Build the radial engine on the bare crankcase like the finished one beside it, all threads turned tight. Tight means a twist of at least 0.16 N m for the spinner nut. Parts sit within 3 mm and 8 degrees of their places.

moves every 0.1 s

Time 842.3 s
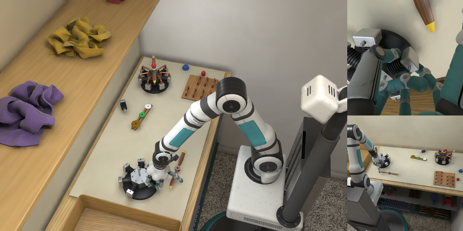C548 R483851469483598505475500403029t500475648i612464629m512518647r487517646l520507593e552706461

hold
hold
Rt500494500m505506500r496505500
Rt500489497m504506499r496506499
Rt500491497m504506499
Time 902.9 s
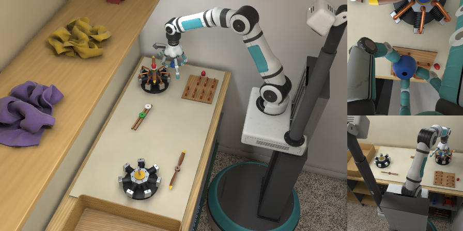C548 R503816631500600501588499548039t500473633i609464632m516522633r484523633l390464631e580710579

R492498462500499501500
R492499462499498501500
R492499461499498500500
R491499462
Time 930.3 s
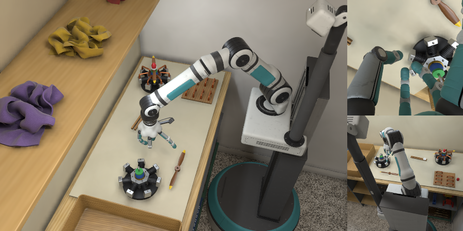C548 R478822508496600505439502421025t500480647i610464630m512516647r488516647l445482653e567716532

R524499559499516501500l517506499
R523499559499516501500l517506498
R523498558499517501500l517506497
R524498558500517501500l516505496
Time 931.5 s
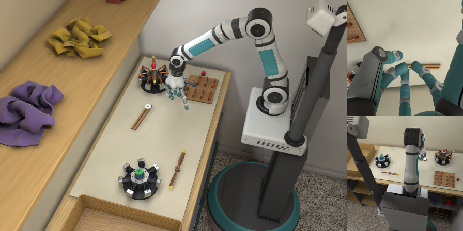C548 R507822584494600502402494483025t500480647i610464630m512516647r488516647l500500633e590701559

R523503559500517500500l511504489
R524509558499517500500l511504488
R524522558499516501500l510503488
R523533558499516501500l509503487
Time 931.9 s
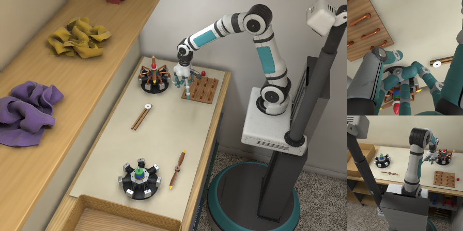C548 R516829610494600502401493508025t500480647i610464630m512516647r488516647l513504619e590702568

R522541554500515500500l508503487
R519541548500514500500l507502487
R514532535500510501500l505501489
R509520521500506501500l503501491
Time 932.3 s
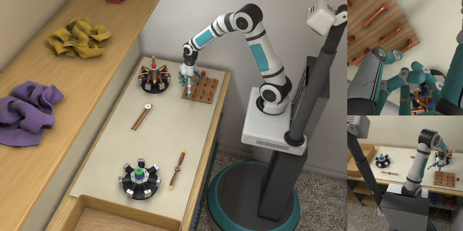C548 R523845628493600501404493526025t500480647i610464630m512516647r488516647l520506604e584709581

R504508509l501500493
R502502501l500500494
Rl499500495
Rl499500495
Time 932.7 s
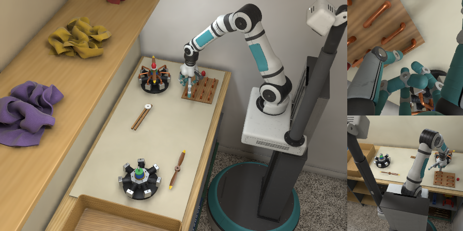C548 R524846629493600502404493527025t500480647i610464630m512516647r488516647l521507597e583710583

R500499500l499500496
hold
hold
R500499499
hold
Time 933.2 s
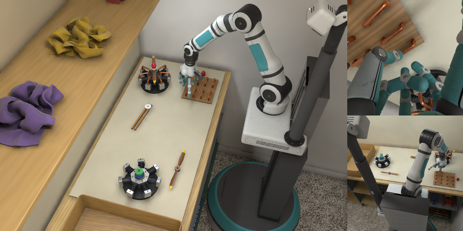C548 R523846629493600502404493527025t500480647i610464630m512516647r488516647l520507593e583710583

hold
hold
R501506500
R501513500500501500500
R501517500
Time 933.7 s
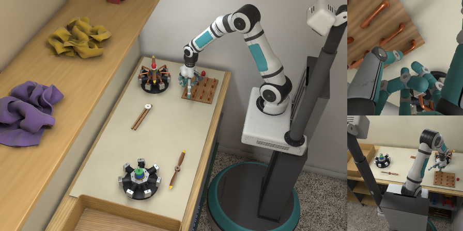C548 R523849629493600502404493528025t500480647i610464630m512516647r488516647l520507593e581712584

R501516500
R501513500
R501510499
R501507499
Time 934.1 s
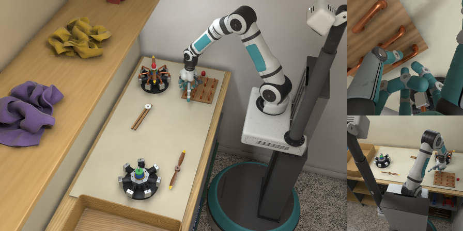C548 R523855629493600502404493528025t500480647i610464630m512516647r488516647l520507593e578715586

R501504500
R501501500
hold
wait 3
R502499499
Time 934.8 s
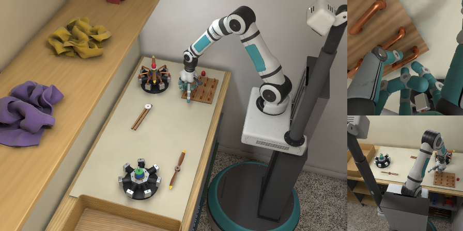C548 R523857629493600502404493528025t500480647i610464630m512516647r488516647l520507593e578715587

hold
hold
hold
Rt500510500m496494500r505494500
hold
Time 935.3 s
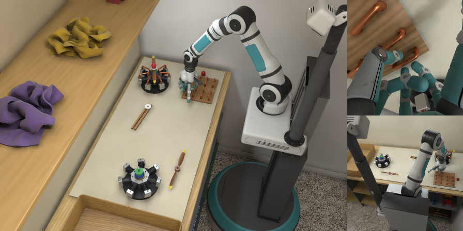C548 R524856629493600502404493528022t500482647i610464630m511515647r488516647l520507593e578715587

Rm496494500r505494500
Rm496495500r504495499
Rt500502499m497496499
Rt500503499m495494498r503494498
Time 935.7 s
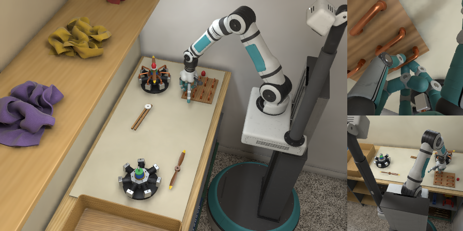C548 R524856629493600502404493528009t500488647i610464630m508510648r493511648l520507593e578715587

Rt500505499m494493497r504493497
Rt500506498m493492496r505492496
Rt500508496m493491494r506491494
Rt500509495m493492494r507492494
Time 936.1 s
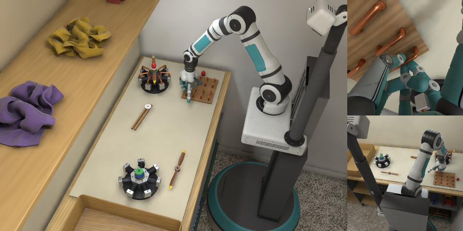C548 R523856629493600502404493528006t500488648i610464630m506508648r493508648l520507593e578715587

Rt500510493m495495495r506493494
hold
R501498500
R501494500
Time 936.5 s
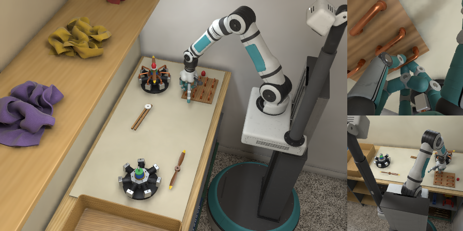C548 R523856629493600502404493528006t500489646i610464630m506509647r493509647l520507593e578715587

R501488500
R501477498
R499467495
R496460486501498500500
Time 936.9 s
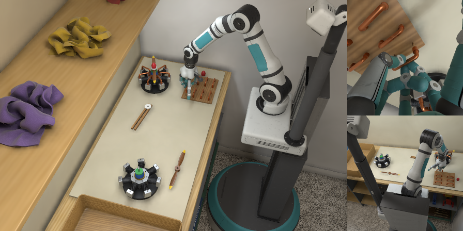C548 R523849628493600502404493528006t500489646i610464630m506509647r493509647l520507593e582711583

R494458475501496500500
R490461463500495500500
R486466454500494500500
R485477449500493500500
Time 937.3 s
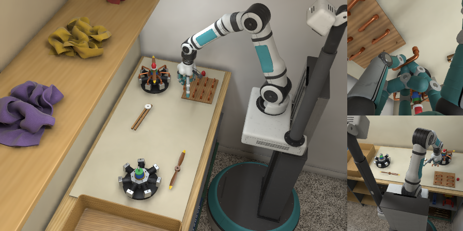C548 R519831613493600503402492521006t500490646i610464630m506509647r493509647l520507593e590703571

R485487448500493501500
R485495448500493501500
R485498448501493501500
R485499448501493501500
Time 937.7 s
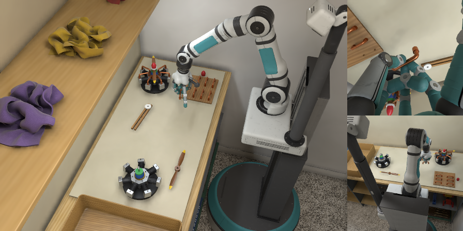C548 R512828590492600504401491510006t500490646i610464630m506509647r493509647l520507593e592700562

R485499448500493500500
R485499448500493500500
R485499448500493501500
R485499449500493501500
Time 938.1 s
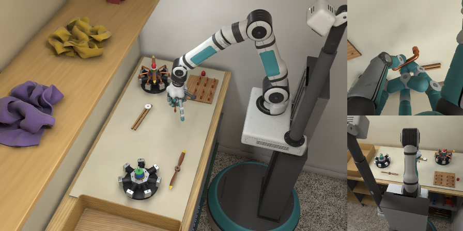C548 R505827567491600504400491500006t500490646i610464630m506509647r493509647l520507593e589701555

R485499449501493501500
R485499449501492501500
R486499448500492501500
R485499449500493501500
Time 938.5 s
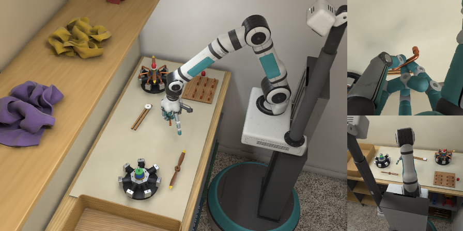C548 R498828544490599505401490488006t500490646i610464630m506509647r493509647l520507593e585702548

R485499449501493500500
R485499449501493500500
R485499449500493501500
R486499449500493501500
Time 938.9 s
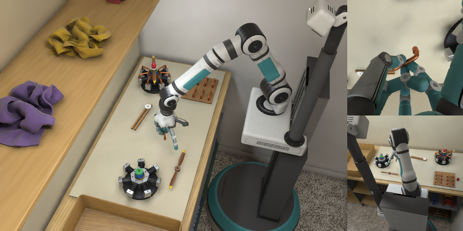C548 R491828521489599506403490478006t500490646i610464630m506509647r493509647l520507593e579706539

R485499448501493501500
R485499448501493501500
R485499449501493501500
R486499449501493500500
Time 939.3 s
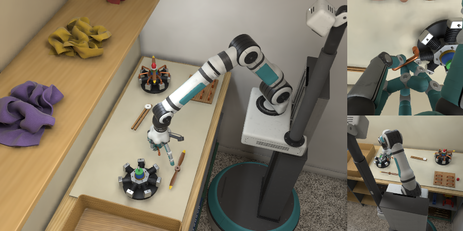C548 R484828498487599507406490468006t500490646i610464630m506509647r493509647l520507593e573713529

R485499449501493500500
R485499448500493501500
R486499449500493501500
R487499452501493501500
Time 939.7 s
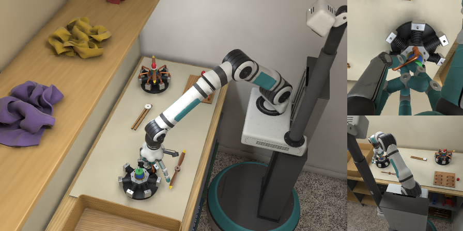C548 R478828475487599507410491458006t500490646i610464630m506509647r493509647l520507593e566722518

R487501456501493501500
R490508466500495501500
R494515478500497500500
R498516490
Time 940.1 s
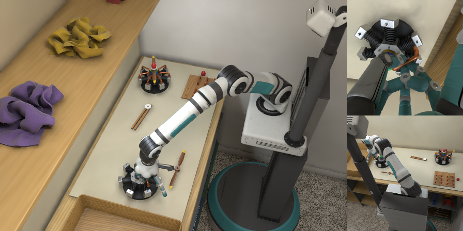C548 R473832460486599508413492451006t500490646i610464630m506509647r493509647l520507593e561734509

R500512496
R501505500
R502501501
hold
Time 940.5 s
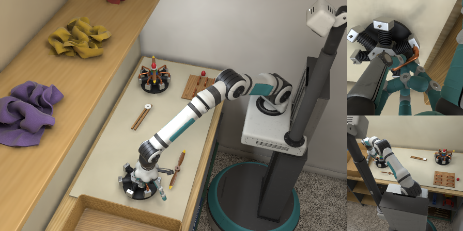C548 R473835459486599507413491451006t500490646i610464630m506509647r493509647l520507593e560736508

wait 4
R501498502
hold
hold
hold
